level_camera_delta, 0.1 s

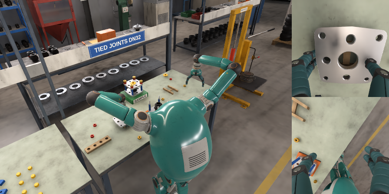R 380 890 1451, 0 100 0, 96 -1 -28, 121, tips 0 -70 145, 12 68 146, -12 68 147. L -230 1084 1225, 1 100 1, -59 0 81, 108, tips 0 65 146, 12 -60 147, -12 -60 146. Base. Camera 1111, -3 57 82, 100 5 0

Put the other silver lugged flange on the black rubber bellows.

R500500500500500500499t500500500i500499500m500500500 L502486499500501500485t500457499i500535499m500536499 B500500500
